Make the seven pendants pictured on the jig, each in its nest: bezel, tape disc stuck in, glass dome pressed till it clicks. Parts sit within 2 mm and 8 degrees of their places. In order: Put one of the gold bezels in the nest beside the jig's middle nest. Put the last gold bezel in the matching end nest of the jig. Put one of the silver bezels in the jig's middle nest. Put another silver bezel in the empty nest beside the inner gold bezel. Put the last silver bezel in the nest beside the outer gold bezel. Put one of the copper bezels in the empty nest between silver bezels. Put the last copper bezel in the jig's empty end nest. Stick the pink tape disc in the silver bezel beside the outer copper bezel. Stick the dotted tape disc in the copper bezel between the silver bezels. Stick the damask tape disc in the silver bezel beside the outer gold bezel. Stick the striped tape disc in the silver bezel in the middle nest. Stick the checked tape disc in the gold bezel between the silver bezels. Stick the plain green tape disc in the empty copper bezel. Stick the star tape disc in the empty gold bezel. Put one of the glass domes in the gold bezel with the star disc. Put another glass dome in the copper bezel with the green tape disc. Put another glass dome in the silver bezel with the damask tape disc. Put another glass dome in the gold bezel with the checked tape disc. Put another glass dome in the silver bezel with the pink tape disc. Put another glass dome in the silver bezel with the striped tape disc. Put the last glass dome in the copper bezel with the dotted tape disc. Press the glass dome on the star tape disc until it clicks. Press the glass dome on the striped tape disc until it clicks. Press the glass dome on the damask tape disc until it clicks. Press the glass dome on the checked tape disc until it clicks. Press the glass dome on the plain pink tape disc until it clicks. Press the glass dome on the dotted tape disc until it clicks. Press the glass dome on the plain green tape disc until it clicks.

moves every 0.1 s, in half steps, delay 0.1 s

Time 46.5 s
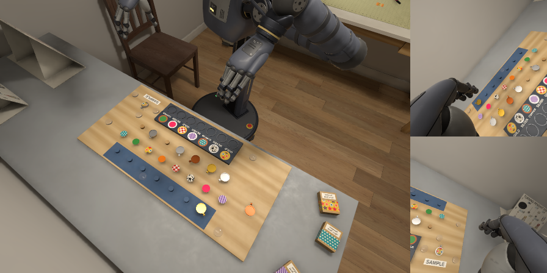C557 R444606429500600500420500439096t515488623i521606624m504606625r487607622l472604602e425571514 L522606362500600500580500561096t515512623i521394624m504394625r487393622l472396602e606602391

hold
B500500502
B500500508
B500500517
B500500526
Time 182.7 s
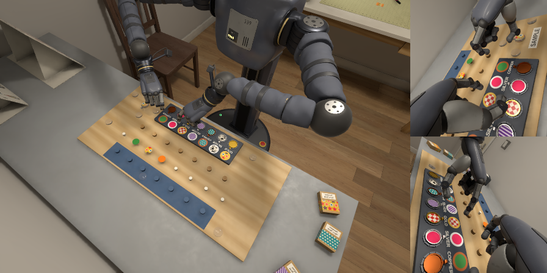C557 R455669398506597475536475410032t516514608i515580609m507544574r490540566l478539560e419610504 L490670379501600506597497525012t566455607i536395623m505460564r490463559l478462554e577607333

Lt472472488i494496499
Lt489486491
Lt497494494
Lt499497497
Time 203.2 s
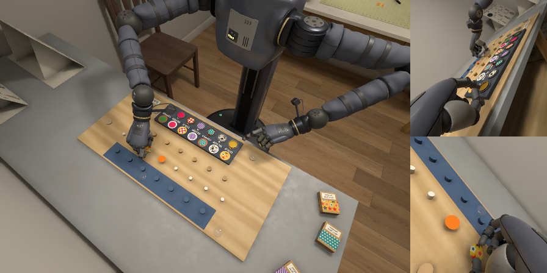C557 R444685355499600500475500403012t517528607i518565608m506543570r490541563l479539557e428615454 L553683362460591493590540515000t533422594i529390621m505460564r490463559l478462554e660610385

R525488504500496500500
R552492505500492500500t500501499i500498500e504490488
R583492505501488498500
R605494506500484500500 L502500501
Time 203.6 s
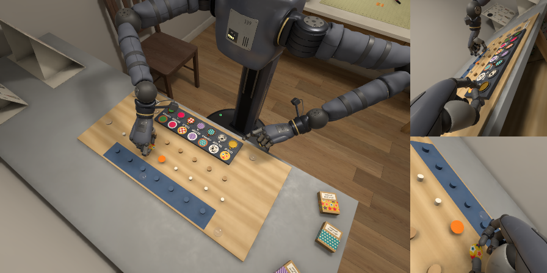C557 R452682356499600500479500402011t517528607i518564608m506543570r490541562l479539557e428614452 L553683362460591493590540515000t533422594i529390621m505460564r490463559l478462554e660610385

R615494510500482500500
R619496510500482500500
R619498510500482500500e528502458
R619500510501482498500e533502455
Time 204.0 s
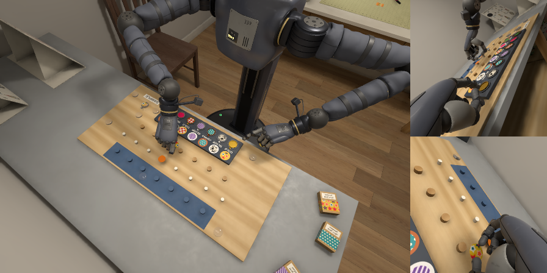C557 R477681358500600500492500400011t517528606i518564608m506543570r490541562l479539557e433615445 L553683362460591493590540515000t533422594i529390621m505460564r490463559l478462554e660610385

R618500509501482498500e539506451
R619502508500482500500e541508451
R619504510500482500500
R617502511500482500500
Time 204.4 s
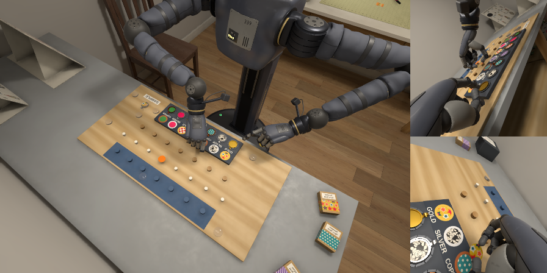C557 R503681360499600500505500400011t517528606i518564608m506543570r490541562l479539557e442617434 L553683362460591493590540515000t533422594i529390621m505460564r490463559l478462554e660610385

R611504509500482500500
R589504507500486500500
R560506504500490500500e532530482
R533508503e518538496
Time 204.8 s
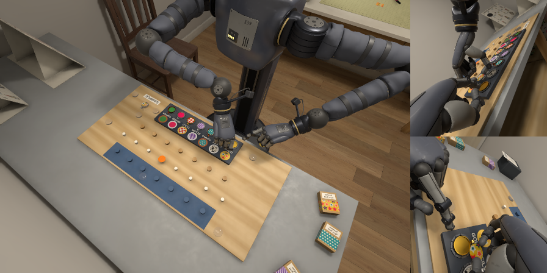C557 R524682361499600500517500401011t517528606i518564608m506543570r490541562l479539557e452621427 L553683362460591493590540515000t533422594i529390621m505460564r490463559l478462554e660610385

R512510502e508534503
R500506500e501522506
hold
hold
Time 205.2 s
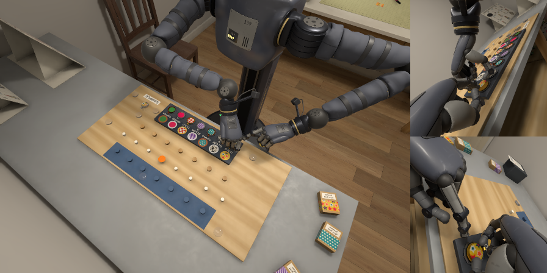C557 R527684361499600500518500402011t517528606i518564608m506543570r490541562l479539557e453626427 L553683362460591493590540515000t533422594i529390621m505460564r490463559l478462554e660610385

hold
R498502499i500499499 L482502496
R500502497t499500500i500499500e502516504 L466506491
R501502493t500498500i500502500e503522505 L457512489
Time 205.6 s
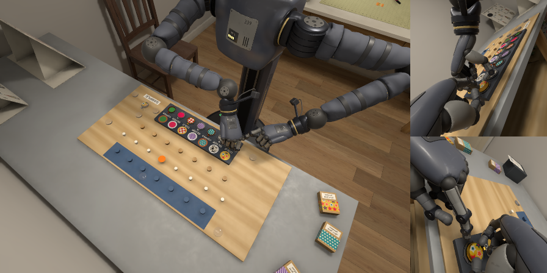C557 R527684361499600500518500402011t517528606i518564608m506543570r490541562l479539557e454628427 L549684361460591493590541515000t533422594i529390621m505460564r490463559l478462554e658610379

R497500490t500497500i500503500e503520505 L460512489
R499500492t500495500i500505500e505520504 L472510493e477512464
R501498493t499494501i499506500m500500501r500500501l500500501e505518504 L484506498499500502500e488512483
Rt499495501m500500502r500500502l500500502 L493508499e490502484
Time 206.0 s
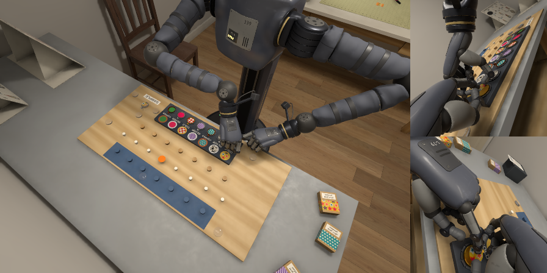C557 R527684359499600500518500402018t517523607i517569608m506543570r490540563l479539557e455632428 L543686359460591493590541515000t533422594i529390621m505460564r490463559l478462554e652611370

Rt499496500m500500503 L497510500e490496484
Rt500498499r500500502l500500502 L499510502e493498489
Rm500500502r500500502 L500506500e493498492
R500500500
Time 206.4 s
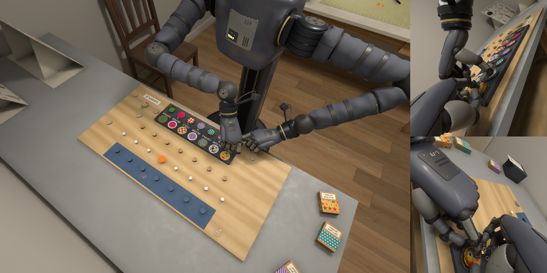C557 R527684359499600500518500402023t516519606i517572608m506543573r490540565l478539559e455632428 L543688359460591493590541515000t533422594i529390621m505460564r490463559l478462554e651611367

Rt501501500
hold
hold
Rt500501500 L499500502
Rt500501500
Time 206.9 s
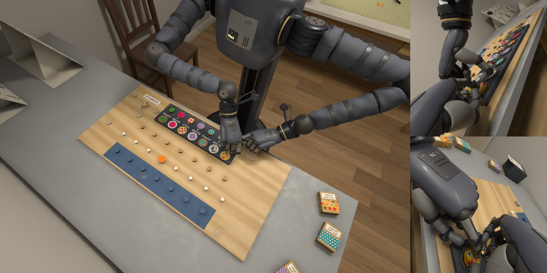C557 R527684359499600500518500402022t517520606i517572608m506543574r490540566l478539559e455632428 L543688359460591493590541515000t533422594i529390621m505460564r490463559l478462554e650611367

R500500500t500502500 L501502498
R500500497e505516504 L501502496
R501500496e506522505 L502500494
R501502496e506520505 L501500496e498494496
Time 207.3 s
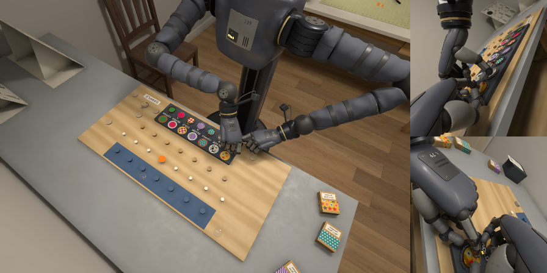C557 R527684359499600500518500402021t517521607i517572608m506543574r490540566l478539559e456634429 L543688359460591493590541515000t533422594i529390621m505460564r490463559l478462554e651611368

R501502496e505514504
R500506500t500501499 L500502500
R500508500 L500504500
R500508500 L500504500e494492488
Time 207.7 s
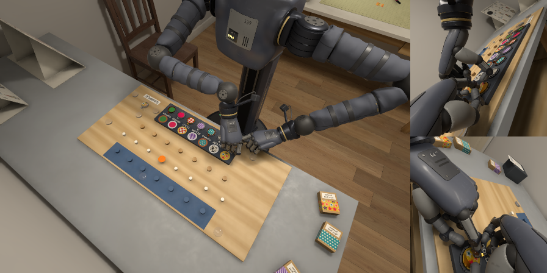C557 R527685358499600500518500402021t517521606i517572608m506543574r490540566l478539559e456637429 L543689358460591493590541515000t533422594i529390621m505460564r490463559l478462554e650610367

L500504500e493492489
Le495500496
hold
hold
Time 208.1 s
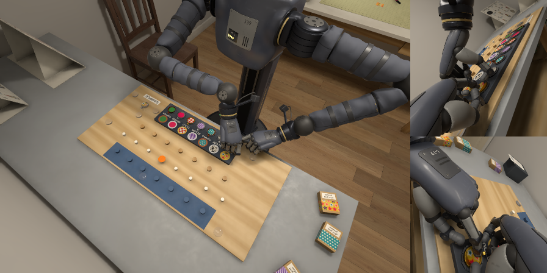C557 R527685358499600500518500402021t517521606i517572608m506543574r490540566l478539559e456637429 L543689359459591493590541515000t533422594i529390621m505460564r490463559l478462554e649609365

L503506500
L503510500i500501501
L501514498
L502514497
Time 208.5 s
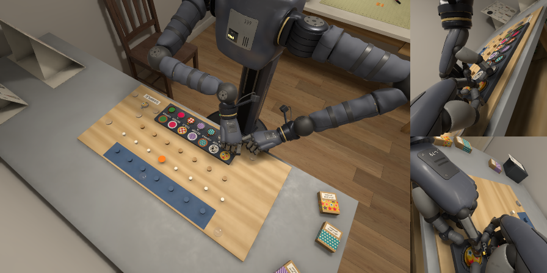C557 R527685358499600500518500402021t517521606i517572608m506543574r490540566l478539559e456637429 L543690359459591493590542515000t533422594i529387620m505460564r490463559l478462554e649610365

R500498500t500501500 L502512497e490496484
L501510496e488494486
R500496500 Li499506503e492496488
R499496502 L501508496i499507503
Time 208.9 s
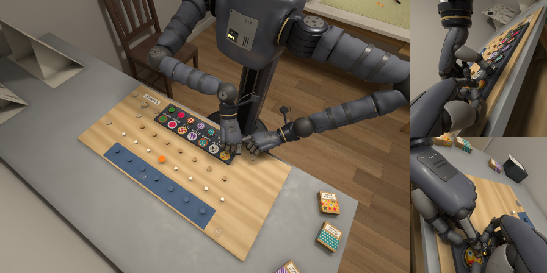C557 R527686358499600500518500402021t516521607i517572608m506543574r490540566l478539559e456637430 L543691358458590493589543515000t533422594i530386620m505460564r490463559l478462554e647609363

Rt501501499
R500498503
L502510497i499508503
Rt501500499
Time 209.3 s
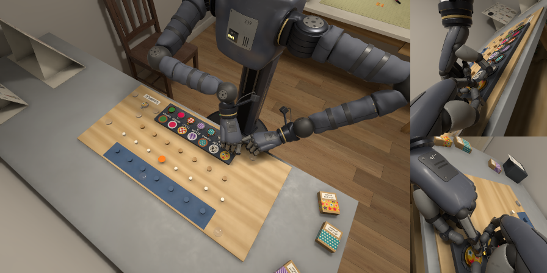C557 R527685359499600500518500402020t516522607i517572608m506543574r490540566l478539559e456637430 L543691358458590493589543515000t533422594i529386620m505460564r490463559l478462554e647609363

R499498502 Li498509503
Rt501499499 Li498510503
Li498511504
R499496502 Li498512504
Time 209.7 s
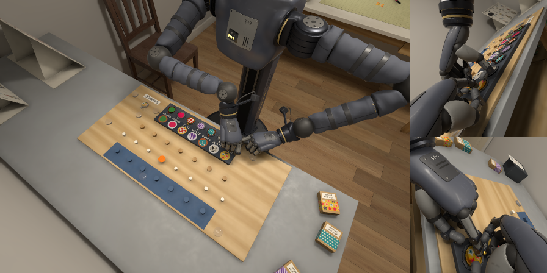C557 R527685359499600500518500402020t517522606i517572608m506543574r490540566l478539559e456637430 L543691358458590493589543515000t533422594i529387620m505460564r490463559l478462554e647609363

hold
Li498512504
R499500502 Li498512504
Rt500500501 Li498512504
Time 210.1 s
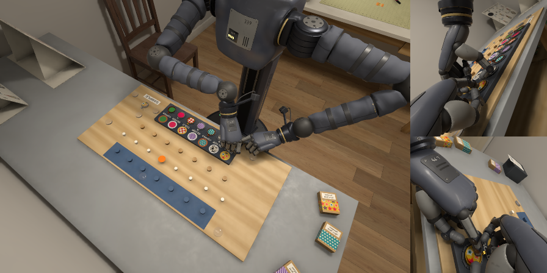C557 R527685359499600500518500402021t517522606i517572608m506543574r490540566l478539559e456637430 L542691358458590493589543515000t533422594i529388620m505460564r490463559l478462554e647609363

R499502502 Li498513504
hold
hold
Li498514504
R500500500
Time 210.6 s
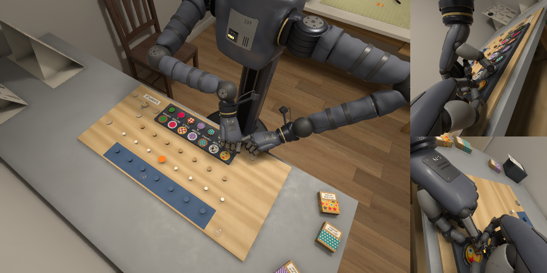C557 R527685360499600500518500402021t517522607i517572608m506543574r490540566l478539559e456637430 L542690358458590493589543515000t533422594i529389621m505460564r490463559l478462554e647609363

Li498514505
hold
hold
hold
hold
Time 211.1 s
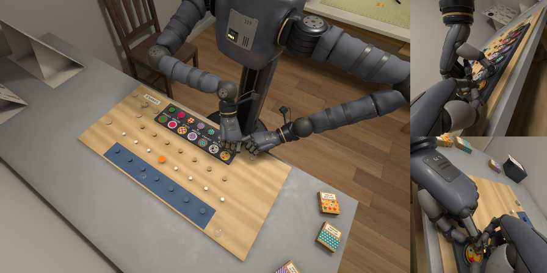C557 R527685360499600500518500402021t517522607i517572608m506543574r490540566l478539559e456637430 L542690358457590493589543515000t533422594i529389621m505460564r490463559l478462554e647609363

hold
R500502497
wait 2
Li498513504
hold
R500500500
Li499513503
hold
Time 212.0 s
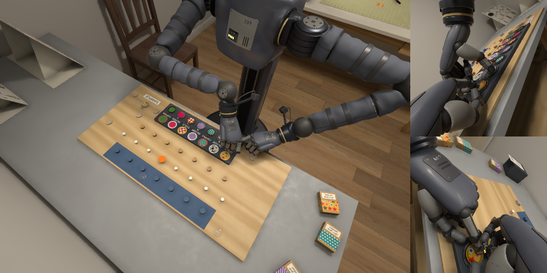C557 R527685360499600500518500402021t517522607i517572608m506543574r490540566l478539559e456637430 L542690358457590493589543515000t533422594i529389621m505460564r490463559l478462554e647609363

R497500500 L505512497i498514503
L504504498
L502494501i498514504
R500494500 L501490506
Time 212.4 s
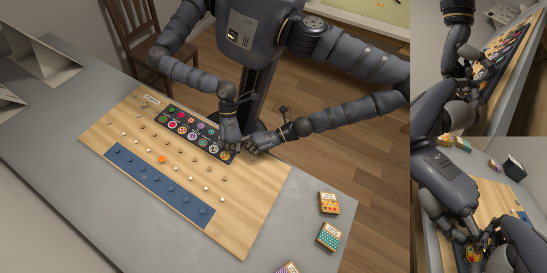C557 R526685360499600500518500402021t517522607i517572608m506543574r490540566l478539559e455637430 L542689358458591493589542515000t533422594i528394622m505460564r490463559l478462554e648609363

R502488501 L501490511e501492498
R502490501 L502496514
L500504516i500501500
L503514510i500498500
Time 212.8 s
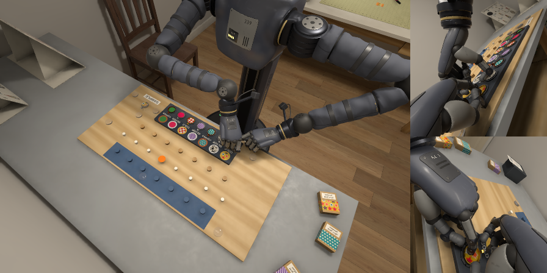C557 R527683360499600500518500402021t517522607i517572608m506543574r490540566l478539559e455636430 L542688361459591493590541515000t533422594i527401624m505460564r490463559l478462554e648607363

L505522504i501497500
L504524501i501500501
L502522501i502502501
L500520500i502503501
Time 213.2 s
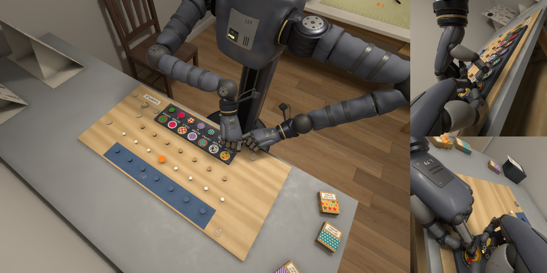C557 R527683360499600500518500402021t517522607i517572608m506543574r490540566l478539559e455636430 L543690362457590492589543515000t533422594i527391622m505460564r490463559l478462554e646608362

Li502504501
hold
Li502506502
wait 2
R497500500
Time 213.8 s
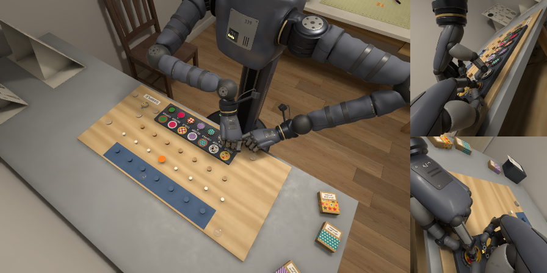C557 R527683360499600500518500402021t517522607i517572608m506543574r490540566l478539559e455636430 L542691362457590492589543516000t533422594i529389621m505460564r490463559l478462554e646608361

Li502507503
hold
Li501508503
R498500499
hold
R498494499 L501506498i501509503
R498482499 L500496497
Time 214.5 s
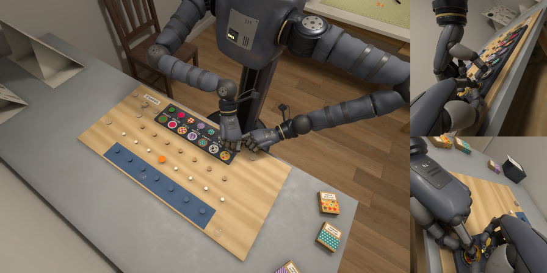C557 R527683360499600500518500402021t517522607i517572608m506543574r490540566l478539559e455636430 L542691362457590493589543516000t533422594i529389621m505460564r490463559l478462554e646608361

R500480500 L501490496i501509503
L508490493i500507502
L512500494
L512514497i499503501e498496493
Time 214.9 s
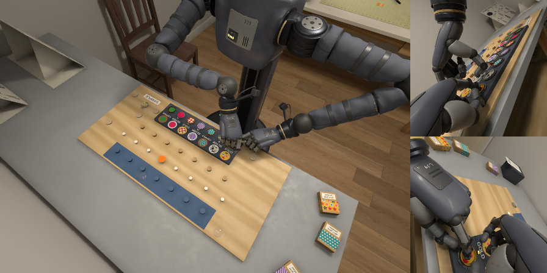C557 R527680360499600500518500402021t517522607i517572608m506543574r490540566l478539559e455635430 L543689361459591493590541515000t533422594i530396623m505460564r490463559l478462554e648607364

L510522497i499502500e490498484
L506522499i498502500e488500486
L501512498e495502491
R498500499 L495494496i498506502e500498497
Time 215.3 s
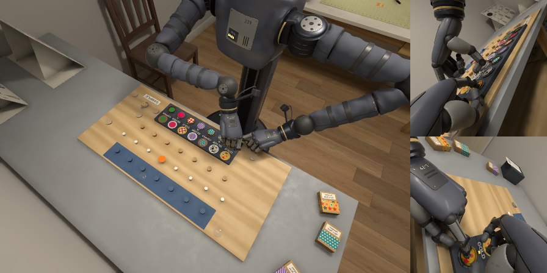C557 R527680360499600500518500402021t517522607i517572608m506543574r490540566l478539559e455635430 L544691361458590493589543515000t533422594i530389620m505460564r490463559l478462554e647607362

L489486494
L487488494i498504502
L488498498
L494514501i500497499
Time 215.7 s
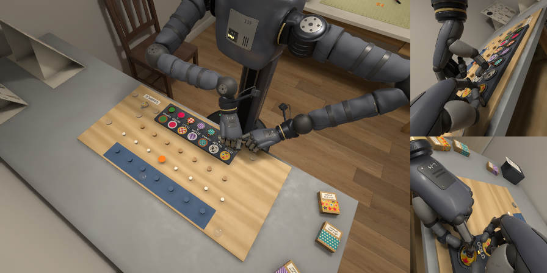C557 R526680360499600500518500402021t517522607i517572608m506543574r490540566l478539559e455635430 L542689360459591493590541515000t533422594i528395623m505460564r490463559l478462554e646607362

L500522500
L503522500i501497499
L500514500i501501501
L498500503i501501501
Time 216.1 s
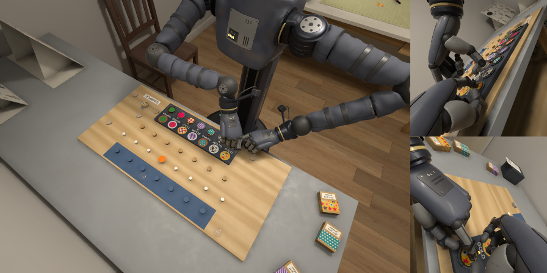C557 R527680360499600500518500402021t517522607i517572608m506543574r490540566l478539559e455635430 L542691360458591493589542515000t533422594i528386619m505460564r490463559l478462554e644608360

L497492508i501503502
L498494509i501504502
L501492508i501504502
L503488505
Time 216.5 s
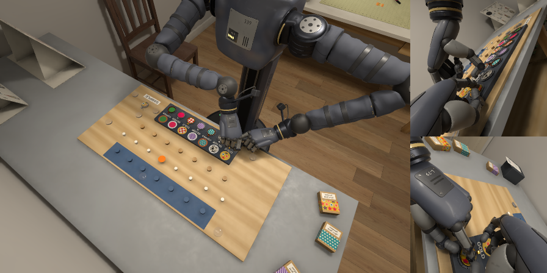C557 R526680360499600500518500402021t517522607i517572608m506543574r490540566l478539559e455635430 L541690362459591493590541515000t533422594i529389621m505460564r490463559l478462554e645607360

L506480499
L505474497i499500499
L509470495
L514470488
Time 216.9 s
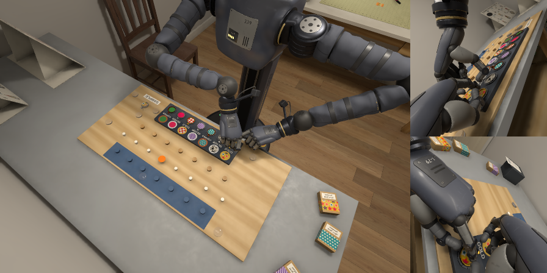C557 R526680360499600500518500402021t517522607i517572608m506543574r490540566l478539559e455635430 L543684361460591493590541515000t533422594i529391621m505460564r490463559l478462554e649605365

L526462480i500499500
L540450473
L542454472
L531472481
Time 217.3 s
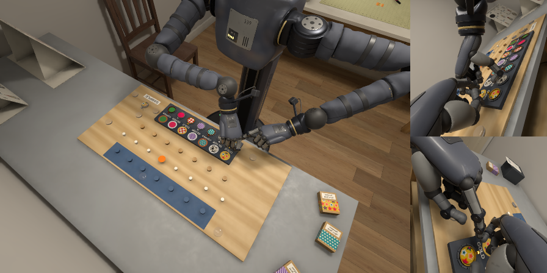C557 R526680360499600500518500402021t517522607i517572608m506543574r490540566l478539559e455635430 L550675356460591492590541515000t533422594i529390621m505460564r490463559l478462554e659606382

L516490490
L505504494
hold
hold
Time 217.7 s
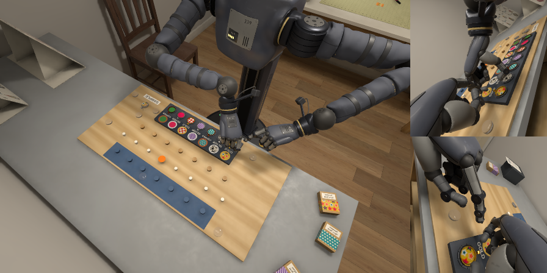C557 R526680360499600500518500402021t517522607i517572608m506543574r490540566l478539559e455635430 L552675354460591493590541515000t533422594i529390621m505460564r490463559l478462554e661609386

hold
hold
hold
hold
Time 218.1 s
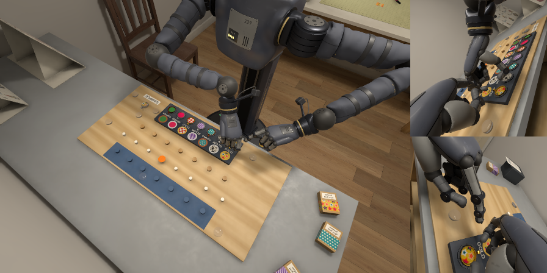C557 R526680360499600500518500402021t517522607i517572608m506543574r490540566l478539559e455635430 L552675354460591493590541515000t533422594i529390621m505460564r490463559l478462554e661609386

R502500501
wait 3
Lt500502502i499500500
Lt499515515i496501501m500500501r500500501
Lt494544530i492502502m500499505l500500501
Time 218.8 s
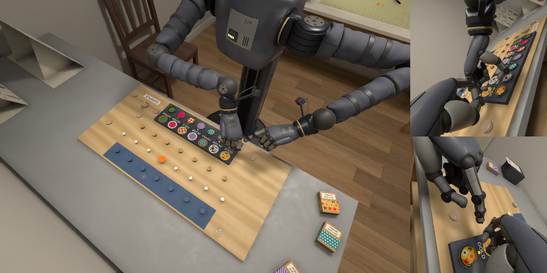C557 R527680360499600500518500402021t517522607i517572608m506543574r490540566l478539559e455635430 L552675354460591493590541515000t533423596i528390621m505460564r490463559l478462554e661609386

Lt489568529i491505503m501499506r500498505l500500503
Lt486567516i493504502m501497507r500499504l501500503
Lt488545502i494503501m501497506l501499504
Lt492527496m500498504r500500502
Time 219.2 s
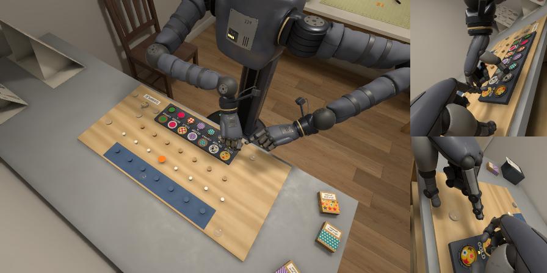C557 R527680360499600500518500402021t517522607i517572608m506543574r490540566l478539559e455635430 L552675354460591493590541515051t521493628i519394624m506458571r490461563l479462557e661609386

Lt496514496l500499502
Lr500499501
Lr500499501e497486490
Lt500501500r500499501e494478482
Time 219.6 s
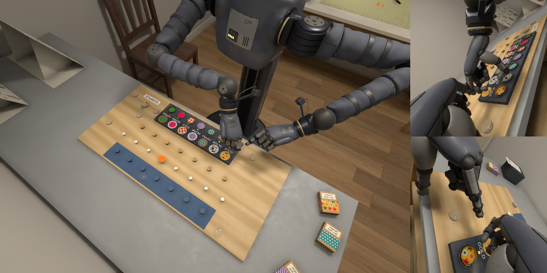C557 R527680360499600500518500402021t517522607i517572608m506543574r490540566l478539559e455635430 L552675354460591493590541515071t515512623i516395624m506457574r490461564l478461559e660608386

Lr500499501e495480483
Re500500500 Lr500499501e496482486
Le494482488
hold
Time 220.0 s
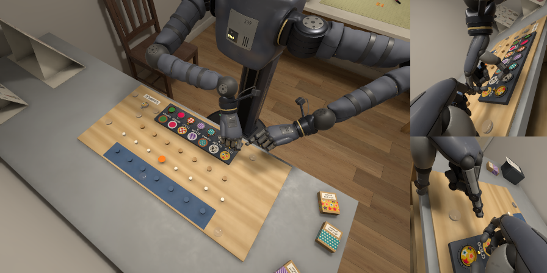C557 R527680360499600500518500402021t517522607i517572608m506543574r490540566l478539559e455634430 L552675354460591493590541515071t515512623i516395624m506457574r490460566l478461559e659603383

Re498498499 Le495488491
hold
L499502502e495486491
Le493488489
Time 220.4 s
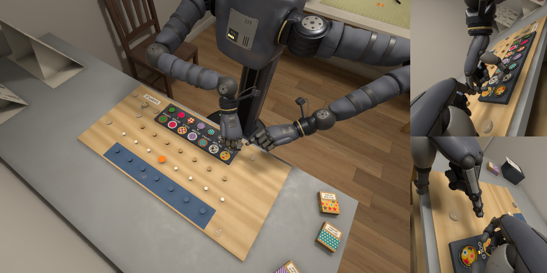C557 R527680360499600500518500402021t517522607i517572608m506543574r490540566l478539559e455634429 L552675354460591493590541515071t515512623i516395624m506457574r490460566l478461559e658601381

hold
R492498504t499496500i499504500 L500494500t500492501i500513501
R478498511500502500500 L500486500t500488502i500516500
R455500525500506500500 L500486500501500498500t500488501i500515496
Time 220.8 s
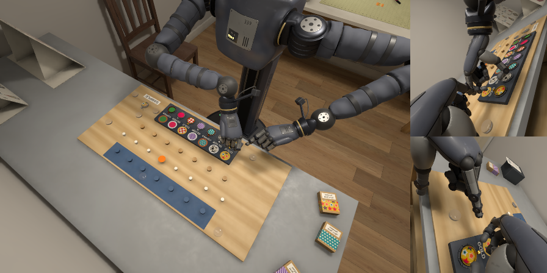C557 R526680361499600500518500402024t517520607i516574608m506543574r490540566l478539559e453634431 L552674354460591493590541515063t515508624i515403625m506457574r490460566l478461559e658599380

R429500541500512500500 L497494500501502496500t500490497i500513485
R409498550500514500500 L495502496501502493500t500490492i501512484
R400498556501514498500e428494578 L492506491502502488500t500488485i501509488
R401500554501514498500e433490582 L490508490502502484500t500489485i500503495
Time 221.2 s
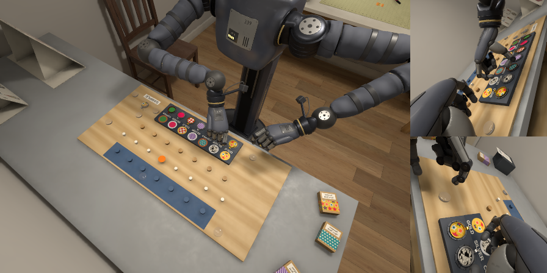C557 R510680370499600500510500400027t516518607i516576608m506543574r490540566l478539559e439635444 L552673354463593494592537515038t515493620i516422610m506457574r490460566l478461559e655594375

R409500550500514500500e444490581 L492510491502502484500t500493493i499499499
R413500548500514500500e452492580 L492510491503504487500i500504499m500500499r500500499l501500499
R416502548500514500500e458492582 L493510489503504487500t500501500i500501500m500499500r500500501l501500500
R416502548500512500500e463486583 L489510491501502486500t500499499i500503499m500500499r500500499
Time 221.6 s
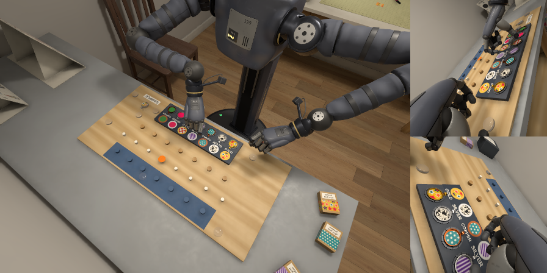C557 R490680381500600500499500400027t516518607i516576608m506543574r490540566l478539559e428633463 L550676352473596497595527513028t516484610i516425607m506457574r490460565l479461559e646586365

R410504549502512501500 L489510491502502484500t500502499i500499500m500500501r500500501
R402506553502514501500 L489514491502504484500
R398506557500516500500 L489516488501504483500t500499500i500502500m500500499r500500499l500500499
R397506556500516500500 L487516490501504483500t500495500i501505499m500500497r500500497l500500498
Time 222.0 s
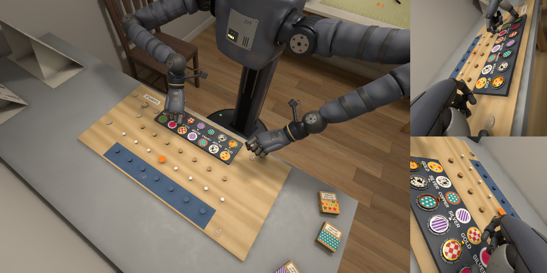C557 R470681392500600500489500401027t516518607i516576608m506543574r490540566l478539559e422629484 L549678350485599499598515511029t516485609i516425607m506456575r490460566l479461559e634578356

R401506554500516500500e490472597 L489514491502504484500t500494500i501506499l500500497
R408508552500514500500e496470586 L489516491502504484500t501499498i500497501m500500501r500500501l500500501
R429508541500510500500 L489514494502502488500i499495501
R453510527500508500500 L492514497501502493500
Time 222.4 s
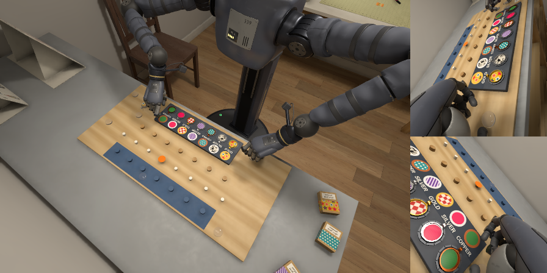C557 R449682404500600500478499403027t516518607i516576608m506543574r490540566l478539559e421624503 L546682348498600500600502508024t516481608i517428607m506457573r490460564l479461558e621573349

R477510513 L498512496
R492508504 L501510498
R500506500 L502506501
hold
